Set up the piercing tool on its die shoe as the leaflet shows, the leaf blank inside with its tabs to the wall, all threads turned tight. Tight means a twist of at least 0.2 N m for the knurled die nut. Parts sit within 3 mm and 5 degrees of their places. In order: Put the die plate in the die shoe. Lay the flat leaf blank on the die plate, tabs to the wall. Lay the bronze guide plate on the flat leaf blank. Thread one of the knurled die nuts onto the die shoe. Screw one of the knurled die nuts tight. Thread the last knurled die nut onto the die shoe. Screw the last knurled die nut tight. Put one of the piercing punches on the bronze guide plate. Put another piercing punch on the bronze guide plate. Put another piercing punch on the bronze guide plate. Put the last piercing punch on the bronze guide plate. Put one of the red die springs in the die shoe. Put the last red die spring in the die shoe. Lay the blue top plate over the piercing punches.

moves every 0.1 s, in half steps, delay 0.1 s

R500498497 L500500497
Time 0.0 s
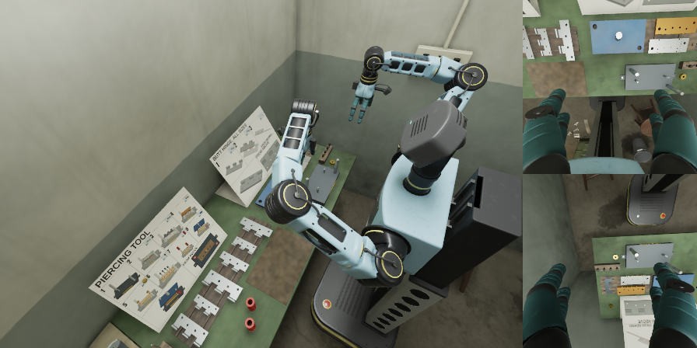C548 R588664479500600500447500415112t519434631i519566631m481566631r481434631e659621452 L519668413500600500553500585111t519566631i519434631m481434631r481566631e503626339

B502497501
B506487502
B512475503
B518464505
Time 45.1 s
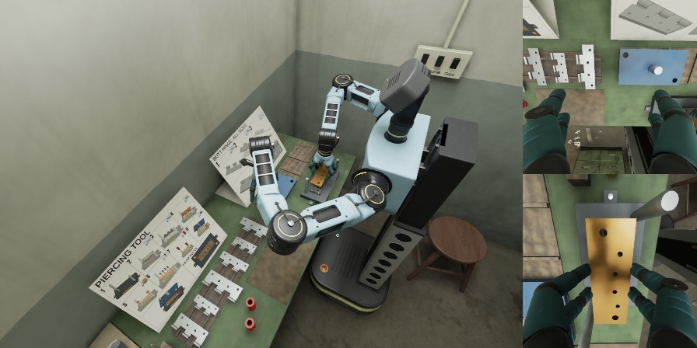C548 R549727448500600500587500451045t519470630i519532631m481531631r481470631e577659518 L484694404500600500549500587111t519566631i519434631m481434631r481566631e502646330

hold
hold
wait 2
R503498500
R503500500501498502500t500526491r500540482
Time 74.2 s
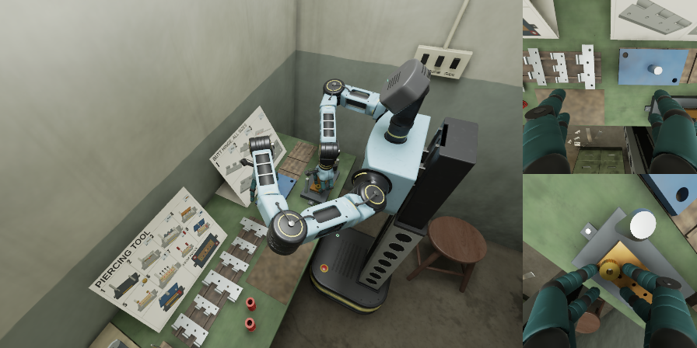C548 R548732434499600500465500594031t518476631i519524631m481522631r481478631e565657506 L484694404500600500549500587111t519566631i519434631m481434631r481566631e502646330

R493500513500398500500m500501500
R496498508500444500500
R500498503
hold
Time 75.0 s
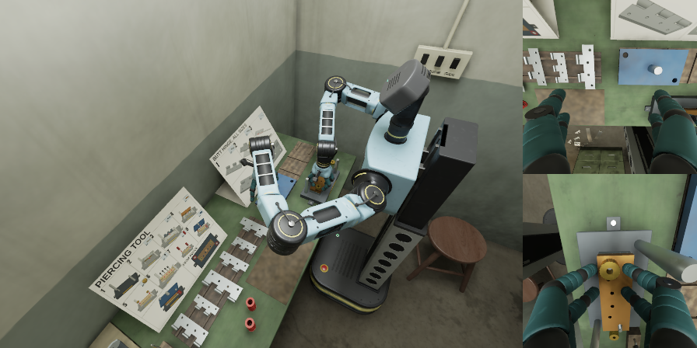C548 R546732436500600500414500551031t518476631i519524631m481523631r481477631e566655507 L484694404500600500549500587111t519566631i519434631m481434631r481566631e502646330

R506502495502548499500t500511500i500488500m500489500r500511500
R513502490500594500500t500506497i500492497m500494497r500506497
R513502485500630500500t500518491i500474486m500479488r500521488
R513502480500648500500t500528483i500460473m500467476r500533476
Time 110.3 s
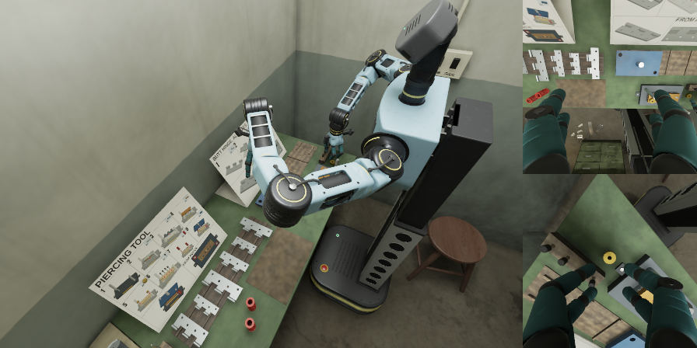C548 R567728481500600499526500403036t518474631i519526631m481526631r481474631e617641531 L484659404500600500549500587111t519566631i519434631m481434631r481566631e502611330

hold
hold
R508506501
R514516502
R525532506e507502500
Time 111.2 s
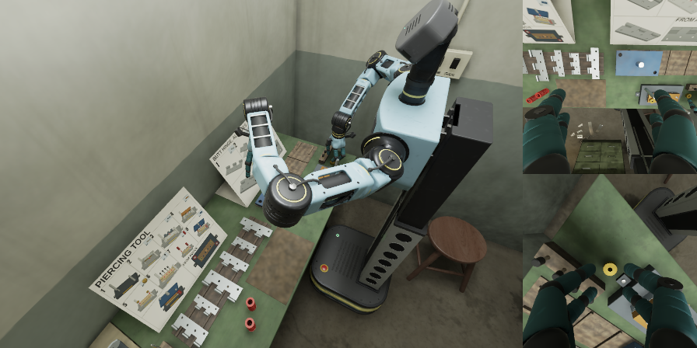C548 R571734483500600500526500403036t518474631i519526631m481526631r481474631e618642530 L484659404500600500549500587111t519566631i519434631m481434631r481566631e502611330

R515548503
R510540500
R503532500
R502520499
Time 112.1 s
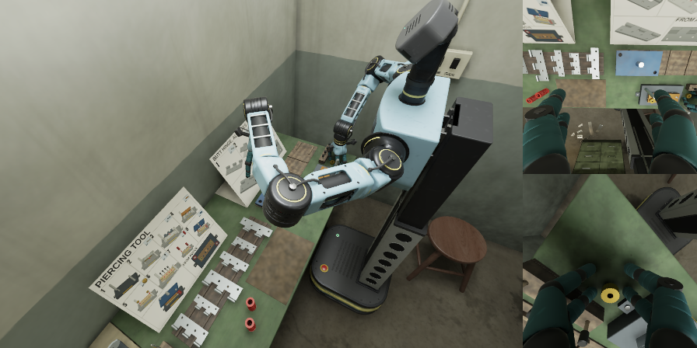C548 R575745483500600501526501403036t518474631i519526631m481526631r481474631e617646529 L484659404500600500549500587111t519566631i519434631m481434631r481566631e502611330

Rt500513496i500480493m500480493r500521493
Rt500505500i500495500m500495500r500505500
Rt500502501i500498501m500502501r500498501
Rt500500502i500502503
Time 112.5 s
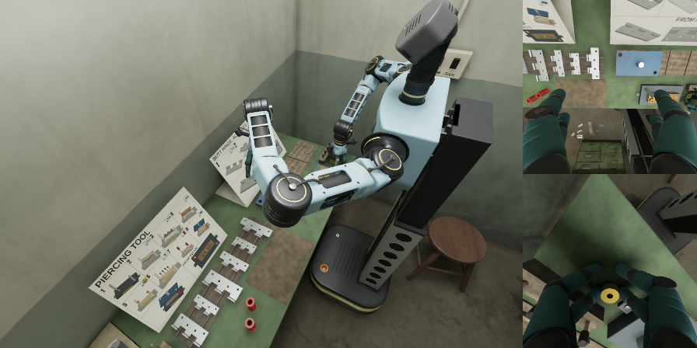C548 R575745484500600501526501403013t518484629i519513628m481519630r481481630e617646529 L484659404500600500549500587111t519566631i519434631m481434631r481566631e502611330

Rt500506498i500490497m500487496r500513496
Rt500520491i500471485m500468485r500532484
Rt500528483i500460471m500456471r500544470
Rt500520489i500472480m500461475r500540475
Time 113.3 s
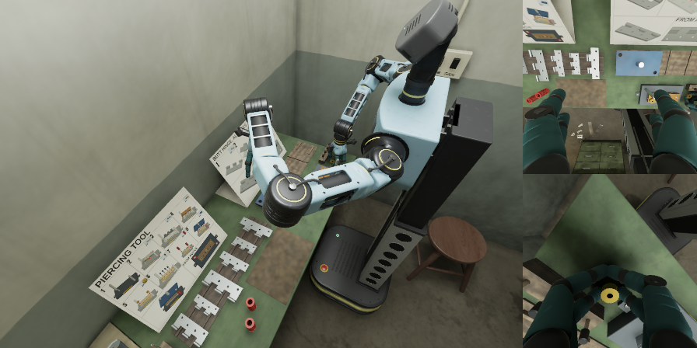C548 R575744484500600501526501403000t518492627i519503625m481517630r481482631e618646529 L484659404500600500549500587111t519566631i519434631m481434631r481566631e502611330

R486430491500464500500t500491503i500513504m500497499r500504499
R473430488500438500500t500496502i500507503m500492498r500508498e482466509
R464442482499418498500t500507497i500491495m500480492r500520492e462470506
R458458482499404498500t500519491i500474485m500467483r500533482e446476501
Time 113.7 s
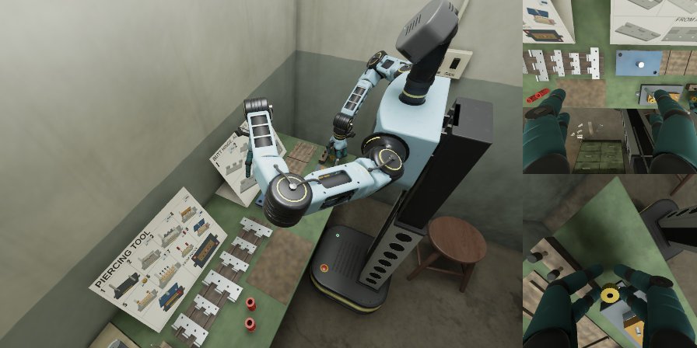C548 R572734482499600500547501412012t518485630i519512629m481519631r481481631e619642530 L485658404500600500549500587111t519566631i519434631m481434631r481566631e502611330

R455472481502400499500t500523486i500468477m500460473r500541473
R455482481500398500500t500514492i500479486m500463477r500538477
R457488480500398500500t500508495i500488492m500469483r500531483
R459490479500398500500t500502499i500496498m500478490r500523490
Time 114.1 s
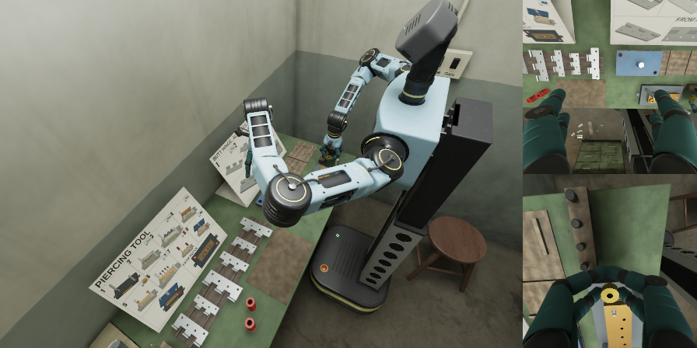C548 R564729479500600500588500452000t518493626i519502624m481517630r481483631e609639530 L484659404500600500549500587111t519566631i519434631m481434631r481566631e502611330

R460492480500398500500t500496502i500505502m500487495r500513495e437484487
R463492478500398500500t500490504i500514505m500497499r500503499e440480488
R467492480500400500500r500504499e445478487
R471494479500400500500t500497501i500504502m500491497r500510497
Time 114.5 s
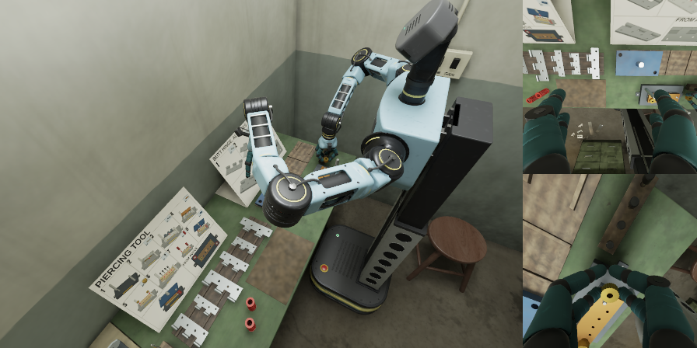C548 R557728476501600500600499509007t518486629i519509627m481519631r481481631e600637529 L484658404500600500549500587111t519566631i519434631m481434631r481566631e502610330

R476494478498400501500t500512494i500484492m500475489r500525488
R480494477498398501500t500524487i500468479m500462476r500539476
R483494478498398501500t500524486i500467476m500457471r500543470
R487492477500398500500t500515492i500479485m500460474r500539474e459478483
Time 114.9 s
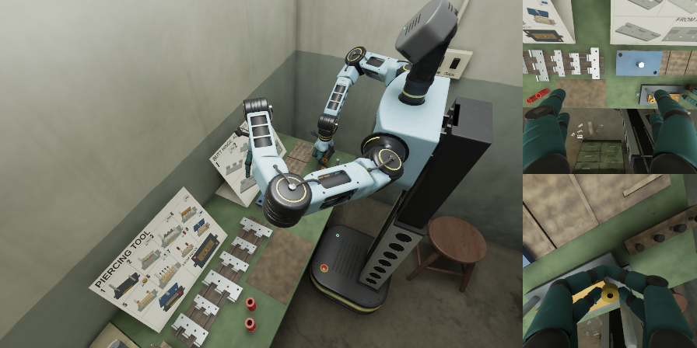C548 R553727472500600500578500562000t518492626i519502623m481518630r481483630e592634526 L484659404500600500549500587111t519566631i519434631m481434631r481566631e502611330

R492494476500398500500t500509496i500487492m500468482r500532482e459474483
R496492475500398500500t500503499i500496498m500476489r500524489
R499494476500400500500t500496502i500504502m500485494r500515494
R502494476500412500500t500490504i500513506m500495499r500505499
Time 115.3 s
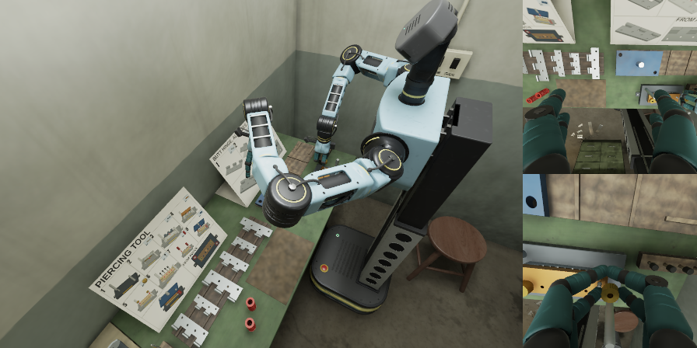C548 R551727468500600501531499595000t518491626i519503624m481518630r481483630e585630523 L484659404500600500549500587111t519566631i519434631m481434631r481566631e502611330

R505494481500422500500t500490504i500514505m500497499r500503499
R508496481500424500500t500497501i500505502m500490497r500510497e490502493
R507496480498418501500t500513494i500484491m500474487r500526487e494506495
R507496477497410500500t500525486i500467478m500460475r500540474e487502490
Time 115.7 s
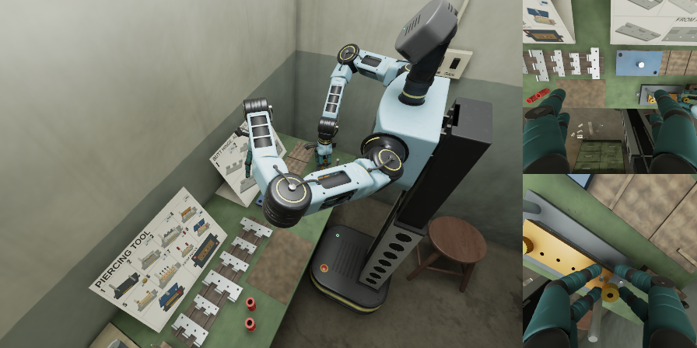C548 R552726465500600501484499599013t518484630i519513628m481519631r481482631e581628521 L484659404500600500549500587111t519566631i519434631m481434631r481566631e502611330

R509498476499404498500t500524486i500467476m500457471r500543470e474488482
R511500474500400500500t500514492i500479485m500460474r500540474e475490484
R511504474500404500500t500508496i500487492m500468482r500533482e482506486
R509510478500420500500t500502500i500496498m500476489r500525489e487512490
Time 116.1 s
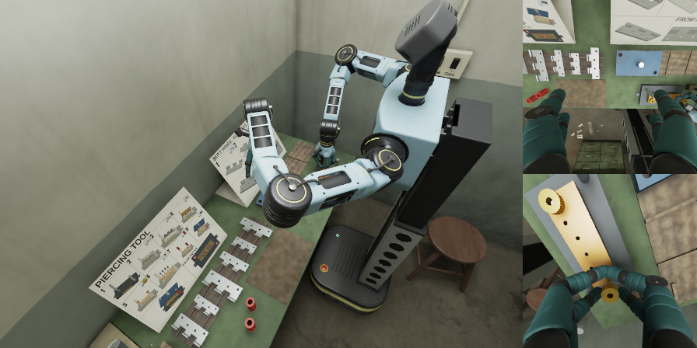C548 R553726461500600500434500575000t518492625i519502623m481517630r481483630e578628519 L484659404500600500549500587111t519566631i519434631m481434631r481566631e502611330

R506516485500444500500t500496502i500504502m500485494r500516494
R505514494500468500500t500490504i500513505m500495498r500506498
Rt500490504i500515506m500497500r500504499
Rt500497501i500505502m500490497r500510496
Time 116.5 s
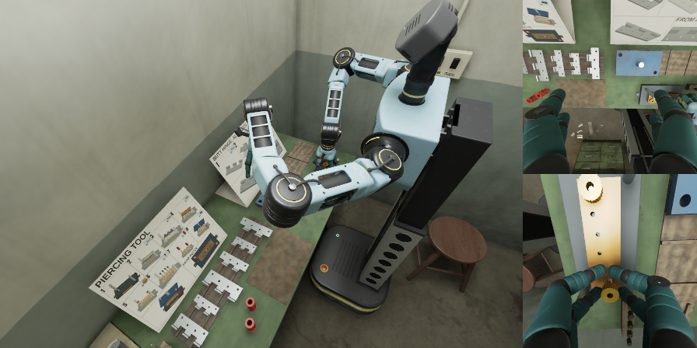C548 R554728458500600500414500551007t518486629i519508626m481519630r481482631e576630517 L484659404500600500549500587111t519566631i519434631m481434631r481566631e502611330

Rt500513494i500484492m500473488r500527487
Rt500525486i500466477m500459474r500540474
Rt500524486i500467476m500457470r500542470
R502500499t500514492i500479485m500460474r500539474
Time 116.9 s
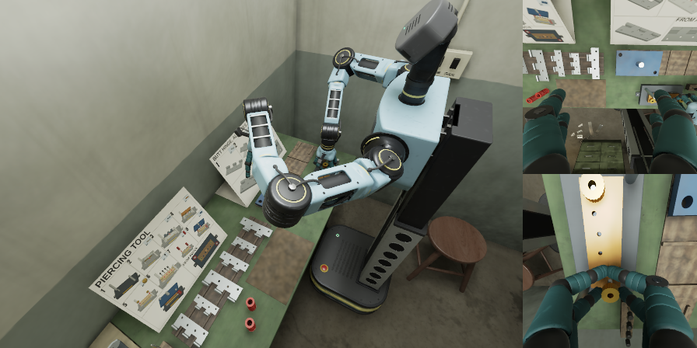C548 R554728458500600500413500550000t518492625i519502623m481518631r481483630e576630517 L484659404500600500549500587111t519566631i519434631m481434631r481566631e502611330

R503500498498500501500t500508496i500488493m500467482r500532482
R503504498t500502499i500496498m500475488r500524489
R503508498t500496502i500505502m500484494r500515494
R503514500t500490504i500513505m500494498r500506498
R503516500t500490504i500515506m500497499r500503499
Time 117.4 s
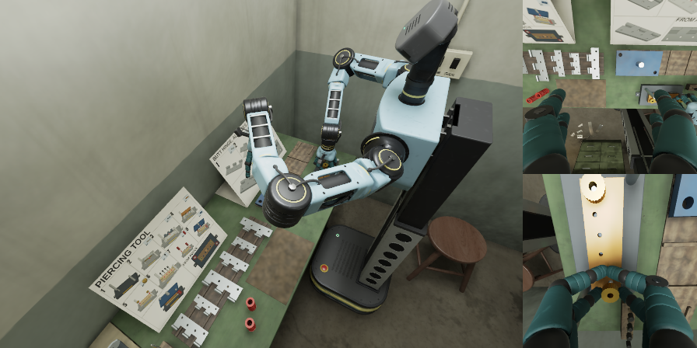C548 R554729458500600500414500550000t518491626i519503624m481518631r481483631e576630517 L484659404500600500549500587111t519566631i519434631m481434631r481566631e502611330

R503514500t500497501i500505502m500489496r500511496
Rt500514494i500483491m500472487r500528487
Rt500526486i500466477m500458473r500541474
Rt500524486i500467476m500457470r500542470
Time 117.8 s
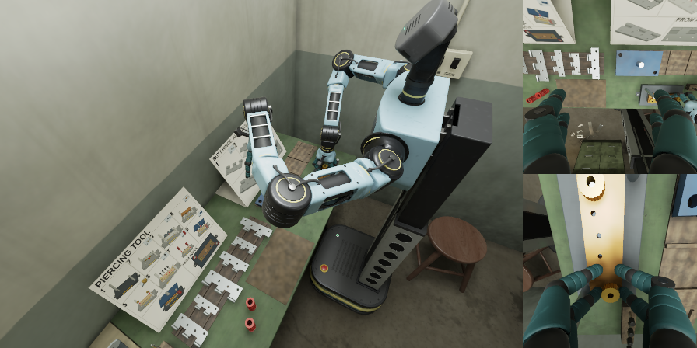C548 R554731458500600500413500550008t518486628i519510627m481519631r481483630e576632516 L484659404500600500549500587111t519566631i519434631m481434631r481566631e502611330

Rt500514492i500479486m500460474r500539474
Rt500508496i500488493m500467482r500532482
Rt500502499i500496498m500475488r500524488
Rt500496502i500504502m500484494r500515494
R500500500t500490504i500513505m500494498r500505498
Rt500489504i500515506m500496499r500503499
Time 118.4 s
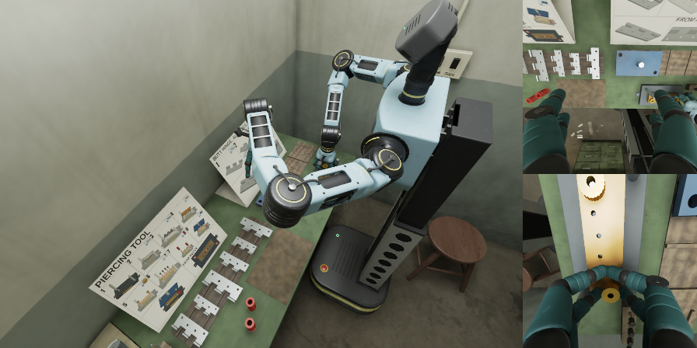C548 R554731458500600500413500550000t518490627i519504624m481519631r481483630e576632516 L484659404500600500549500587111t519566631i519434631m481434631r481566631e502611330

Rt500498501i500504502m500488496r500511496
Rt500514493i500482490m500471486r500529486
Rt500527485i500465475m500458472r500542472
Rt500523486i500468476m500457470r500543470
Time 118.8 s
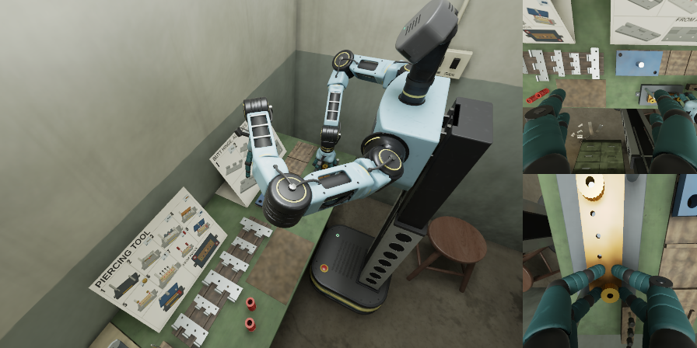C548 R554731458500600500413500550000t518491626i519505624m481518630r481483630e576632516 L484659404500600500549500587111t519566631i519434631m481434631r481566631e502611330

Rt500514492i500480486m500460474r500540474
Rt500508496i500488493m500467482r500533482
Rt500502499i500496498m500475488r500525488
Rt500496502i500505502m500484494r500516494
Rt500490504i500514506m500494498r500506498
Rt500489504i500515506m500497499r500503499
Rt500498501i500504502m500489496r500512496
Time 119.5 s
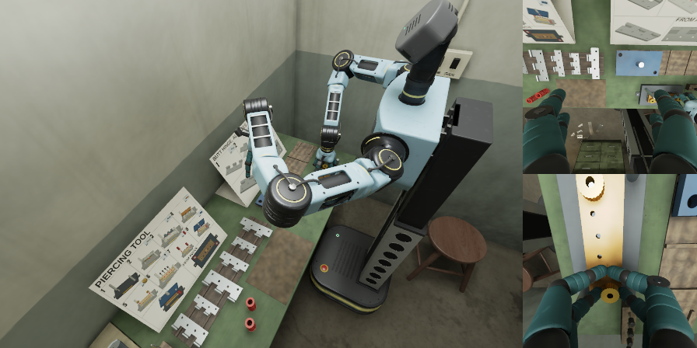C548 R553731458500600500413500550002t518488627i519506625m481518631r481482631e576632516 L484659404500600500549500587111t519566631i519434631m481434631r481566631e502611330

Rt500515494i500481490m500471486r500529486
Rt500527485i500465475m500458472r500542472
Rt500523486i500468477m500457470r500543470
Rt500514492i500480486m500460474r500540474
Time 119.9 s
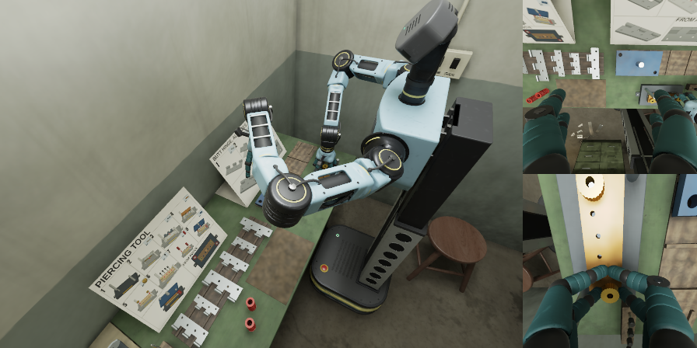C548 R553731458500600500413500550000t518492626i519503623m481517630r481483631e575632516 L484659404500600500549500587111t519566631i519434631m481434631r481566631e502611330

Rt500508496i500488493m500468482r500533481
Rt500502499i500496498m500476488r500525488
Rt500496502i500505503m500485494r500516494
Rt500490504i500514506m500494498r500506498
Rt500489504i500515506m500497499r500503499
Rt500497501i500504502m500489496r500511496
Rt500514494i500481490m500471486r500529486
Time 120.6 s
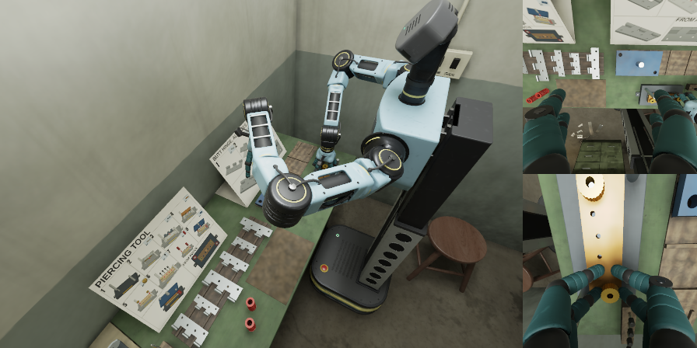C548 R553731458500600500413500550012t518484629i519512627m481519631r481482631e575632516 L484659404500600500549500587111t519566631i519434631m481434631r481566631e502611330

Rt500527485i500465475m500458472r500542472
Rt500524486i500468476m500458471r500543470
Rt500514492i500480486m500461474r500540474
Rt500508496i500489493m500468482r500533481
Rt500502499i500497498m500476488r500525488
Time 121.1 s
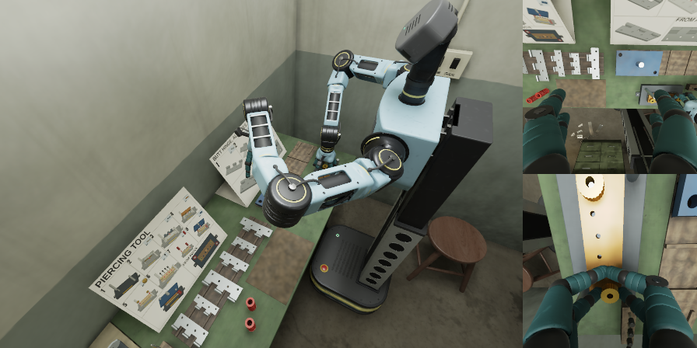C548 R553731458500600500413500550000t518492626i519502623m481517630r481483630e576632516 L484659404500600500549500587111t519566631i519434631m481434631r481566631e502611330

Rt500496502i500505503m500485494r500516494
Rt500490504i500514506m500494498r500506498
Rt500489504i500515506m500497499r500503499
Rt500498501i500504502m500489496r500511496
Rt500515494i500481490m500471486r500529486
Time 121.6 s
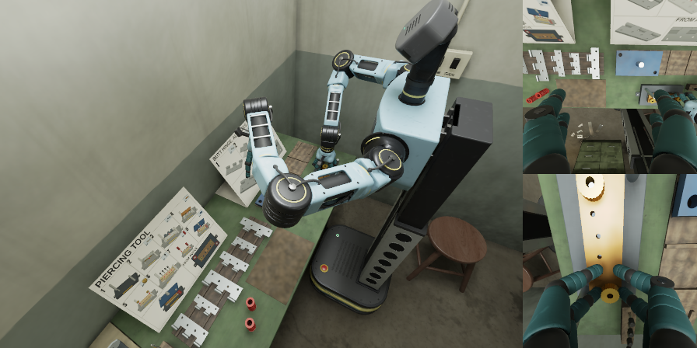C548 R553731458500600500413500550016t518482630i519514628m481519630r481481631e576632516 L484659404500600500549500587111t519566631i519434631m481434631r481566631e502611330

Rt501527485i500465476m500458473r500542472
Rt501523486i500468477m500458471r500543470
Rt500514491i500480485m500461474r500540473
R503498500t500508496i500488493m500468482r500533481
Rt500502499i500496498m500476489r500525488
Rt500496502i500505502m500485494r500516494
Rt500490504i500514505m500494498r500506498
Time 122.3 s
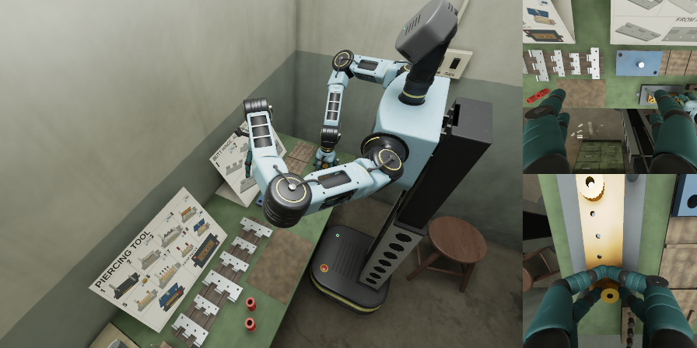C548 R553731458500600500413500550000t519491626i519503623m481518630r481483631e576632516 L484659404500600500549500587111t519566631i519434631m481434631r481566631e502611330

Rt500489504i500515506m500497499r500504499
Rt500498501i500504502m500489496r500512496
Rt500514493i500481490m500471486r500529485
Rt500527485i500465476m500458473r500542472
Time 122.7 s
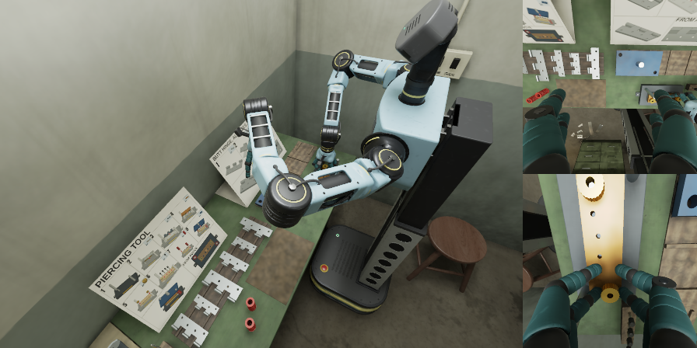C548 R554731458500600500413500550014t519484629i519513628m481519630r481482631e576632516 L484659404500600500549500587111t519566631i519434631m481434631r481566631e502611330

Rt500523486i500468477m500457471r500543470
Rt500514492i500480486m500460474r500540473
Rt500508496i500488493m500468482r500533481
R501500502500508500500t500502499i500497498m500476488r500525488
R496500505500548500500t500496502i500505503m500485494r500516494
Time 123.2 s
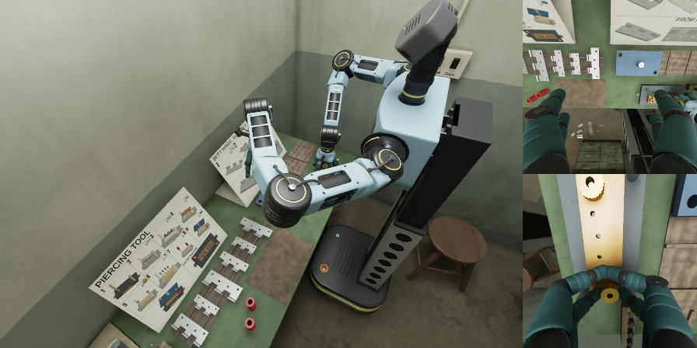C548 R553731458500600500414500550000t519492626i519502623m481517630r481483631e576632516 L484659404500600500549500587111t519566631i519434631m481434631r481566631e502611330

R491500512500596500500t500490504i500514506m500494498r500506498
R491500517500632500500t500489504i500515506m500497499r500504499
R491500522500646500500t500498501i500504502m500489496r500512496
R497500522500650500500t500515494i500481490m500471486r500529486e540532520
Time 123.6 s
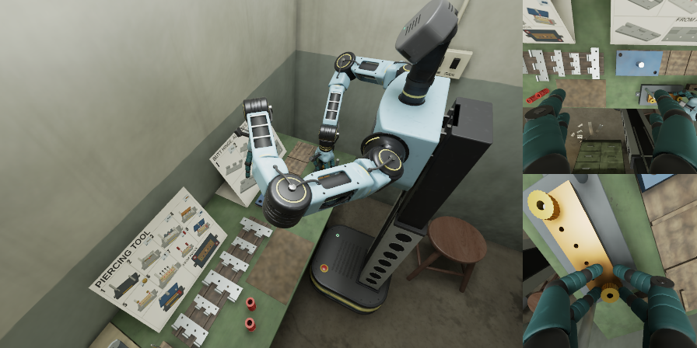C548 R552731460500600500451500587016t519482629i519514628m481519631r481481631e579635518 L484659404500600500549500587111t519566631i519434631m481434631r481566631e502611330

R501500524500652500500t500527485i500465475m500458472r500542471e540526520
R505500524500652500500t500523487i500468477m500458471r500543470
R511500521500654500500t500514491i500480485m500461474r500540473
R516498521500654500500t500508496i500488493m500468482r500533481
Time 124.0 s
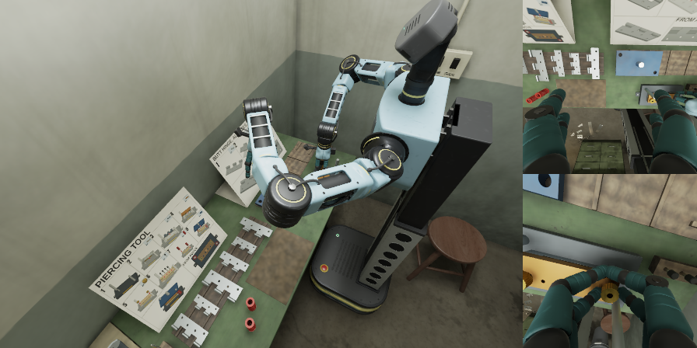C548 R551731464500600499535501594000t519493625i519502622m481517630r481483631e586640522 L484659404500600500549500587111t519566631i519434631m481434631r481566631e502611329

R518498517502644499500t500504498i500493496m500472486r500529485
R516498511502602499500t500499500i500501500m500479491r500522490
R508500504502546499500t500488504i500515505m500494498r500507497
R498500497500472500500t500481505i500525507m500505500r500496500e488492497
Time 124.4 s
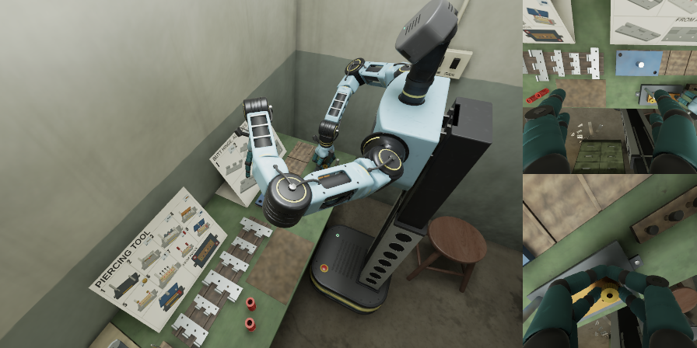C548 R554731466500600500589500546000t519490626i519503623m481517630r481482631e593645524 L484659404500600500549500587111t519566631i519434631m481434631r481566631e502611330

R490500490500410500500i500523507m500506501r500494500
R488498484500370500500t500491502i500514504m500506500r500494500
R488498481500354500500t500498501i500505502m500504501e452466486
R493498478498350501500t500501500m500502500r500499500e452466484
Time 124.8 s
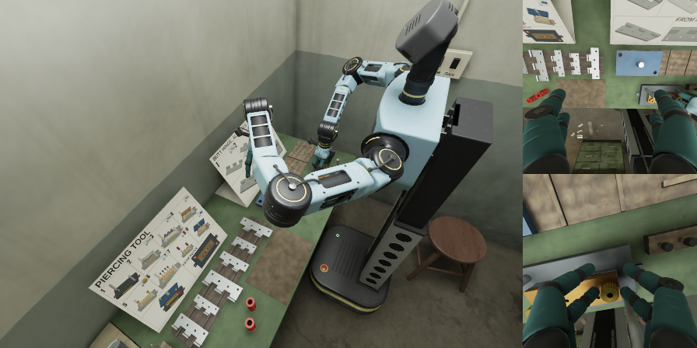C548 R552731465500600500558500582036t519473631i519526630m481523631r481476631e590643523 L484659404500600500549500587111t519566631i519434631m481434631r481566631e502610330

R497498477498348501500t500502500i500499500e454464482
R503498478498348501500i500499500e457468480
R509498478501348502500m500499500e460468480
R513500480501348502500t500501500i500499500e463468481
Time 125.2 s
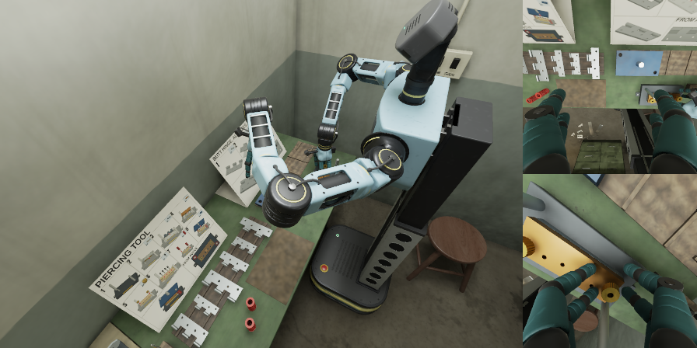C548 R551731461500600500475500597035t519475631i519526631m481524631r481476631e582638520 L484659404500600500549500587111t519566631i519434631m481434631r481566631e502610330

R515500483500356500500t500505500i500496500m500494500r500505500e464466480
R513500487500396500500t500511500i500489500m500488500r500511500e473472485
R509500496500450500500t500512500i500489500m500488500r500511500
R500500503500528500500t500508500i500489500m500499500r500507500
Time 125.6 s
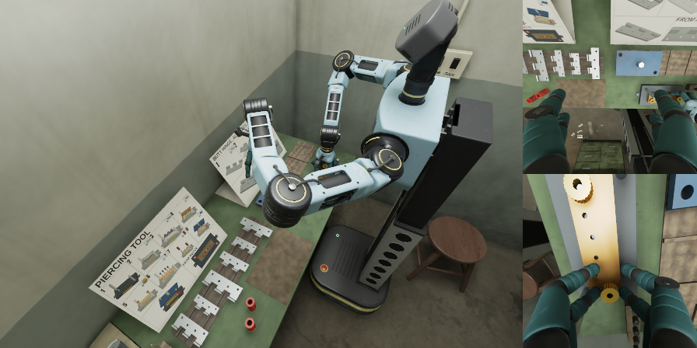C548 R553731458500600500416500554022t519482631i519520631m481519631r481481631e576633517 L484659404500600500549500587111t519566631i519434631m481434631r481566631e502610330

R493500510499590498500t500505500i500496500m500501499r500498499
R491500517499632498500t500503500i500496500r500498499
R490500520500648500500t500507497i500491496m500484495r500514495
R495500524500652500500t500516491i500476487m500468485r500531486
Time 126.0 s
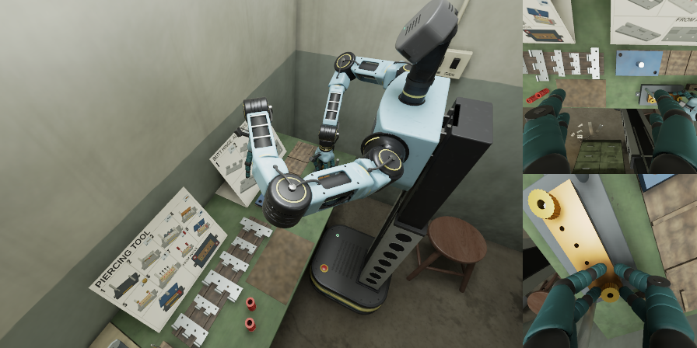C548 R552731460500600500450501587007t519489631i519512631m481520631r481480631e579635518 L484659404500600500549500587111t519566631i519434631m481434631r481566631e502611330

R501500524500652500500t500524484i500465474m500456472r500543473e542530518
R505500524500652500500t500522485i500468474m500454468r500545469e542526518
R511500521500652500500t500516490i500475482m500460475r500539476
R516500521500654500500t500509494i500483489m500468483r500532484
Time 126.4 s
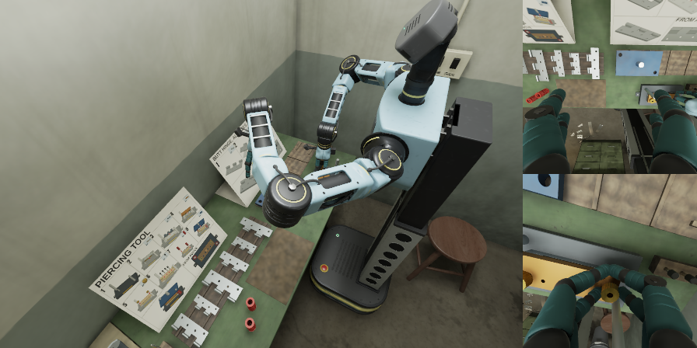C548 R552731464500600499535501594000t519495627i519505627m481517631r481483631e586640522 L484659404500600500549500587111t519566631i519434631m481434631r481566631e502611329

R518500517502646499500t500506496i500488492m500472486r500527487
R516500511502604499500t500499498i500496496m500479491r500520491
R508500504502546499500t500488502i500511502m500494497r500506497
R498500497501470502500t500480504i500521505m500505500r500496500
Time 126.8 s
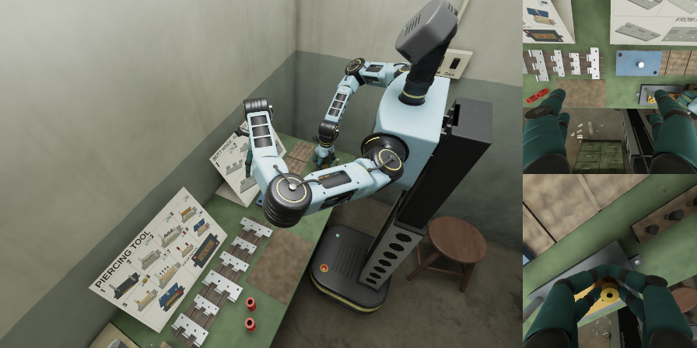C548 R554731466500600499589500545000t519492627i519505626m481517631r481482631e593645524 L484658404500600500549500587111t519566631i519434631m481434631r481566631e502611330

R490500490501410502500i500521505m500507500r500495500e470480493
R486498485501370502500m500507500r500495500e455470487
R488498481500354500500t500497501i500506501m500504500r500496500e451466485
R493498478500348500500m500501500r500498500e452466484
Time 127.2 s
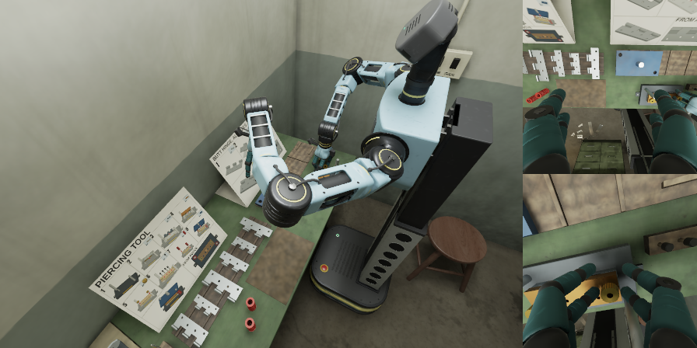C548 R552731465500600500558500581035t519474631i519525631m481524631r481477631e590643523 L484658404500600500549500587111t519566631i519434631m481434631r481566631e502611330

R497498477500348500500t500501500e454468482
R503498478500348500500i500499500m500499500r500501500e455466481
R509500478500348500500t500502500e457464480
R513500480500348500500
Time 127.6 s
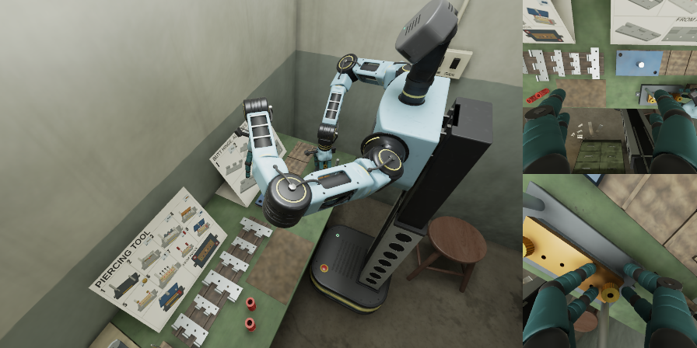C548 R551731461500600500474500597035t519475631i519525631m481524631r481476631e582638520 L484659404500600500549500587111t519566631i519434631m481434631r481566631e502611330

R515500483498358501500i500499500
R513498487500398500500i500499500
Ri500499500
R506498498500480500500
